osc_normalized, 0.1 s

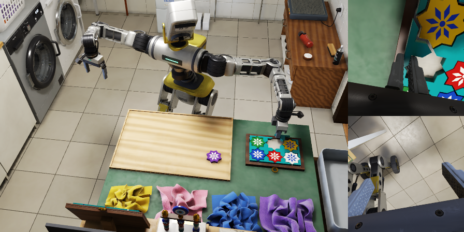R 279 -380 194, 0 0 -100, 0 -100 0, 110. L 115 601 50, 0 0 -100, 93 36 0, 9. Base. Camera 1359 761 1413, -59 -36 -72, -49 87 -3

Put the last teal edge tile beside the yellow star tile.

[0.000, 0.000, 0.000, 0.000, 0.000, 0.000, -1.00, 0.007, -0.001, -0.015, 0.000, 0.000, 0.000, 1.00, 0.000, 0.000, 0.000]
